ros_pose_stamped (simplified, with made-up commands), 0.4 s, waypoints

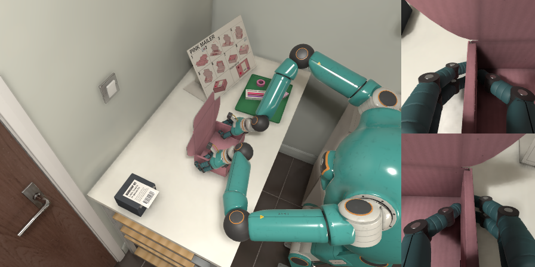R 611 -120 830, 72 -12 -69, 0 -99 17, 5, tips 0 -17 144, 12 6 147, -12 5 143. L 619 103 833, 72 13 -68, 2 -99 -17, 5, tips 0 20 144, 12 -3 146, -12 -2 145. Base. Camera 321 694 1880, 28 -56 -78, -90 -45 0
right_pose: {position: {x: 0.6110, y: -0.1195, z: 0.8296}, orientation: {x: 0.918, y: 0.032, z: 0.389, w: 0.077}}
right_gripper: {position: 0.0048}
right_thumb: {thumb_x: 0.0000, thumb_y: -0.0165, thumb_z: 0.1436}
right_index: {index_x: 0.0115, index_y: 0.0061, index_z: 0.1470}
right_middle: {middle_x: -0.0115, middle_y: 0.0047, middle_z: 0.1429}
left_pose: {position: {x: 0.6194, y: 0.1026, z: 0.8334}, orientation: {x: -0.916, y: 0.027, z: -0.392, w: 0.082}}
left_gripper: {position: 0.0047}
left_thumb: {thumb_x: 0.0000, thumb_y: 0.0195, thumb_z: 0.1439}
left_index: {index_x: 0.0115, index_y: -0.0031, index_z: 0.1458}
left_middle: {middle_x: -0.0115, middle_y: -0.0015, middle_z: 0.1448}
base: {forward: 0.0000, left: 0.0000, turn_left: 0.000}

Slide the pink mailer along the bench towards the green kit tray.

right_pose: {position: {x: 0.6105, y: -0.1195, z: 0.8241}, orientation: {x: 0.901, y: 0.045, z: 0.421, w: 0.097}}
right_gripper: {position: 0.0000}
right_thumb: {thumb_x: 0.0000, thumb_y: -0.0071, thumb_z: 0.1396}
right_index: {index_x: 0.0115, index_y: -0.0044, index_z: 0.1427}
right_middle: {middle_x: -0.0115, middle_y: 0.0031, middle_z: 0.1418}
left_pose: {position: {x: 0.6197, y: 0.1027, z: 0.8271}, orientation: {x: -0.898, y: 0.041, z: -0.426, w: 0.102}}
left_gripper: {position: 0.0000}
left_thumb: {thumb_x: 0.0000, thumb_y: 0.0090, thumb_z: 0.1403}
left_index: {index_x: 0.0115, index_y: 0.0085, index_z: 0.1398}
left_middle: {middle_x: -0.0115, middle_y: 0.0050, middle_z: 0.1417}
base: {forward: 0.0004, left: -0.0003, turn_left: 0.000}
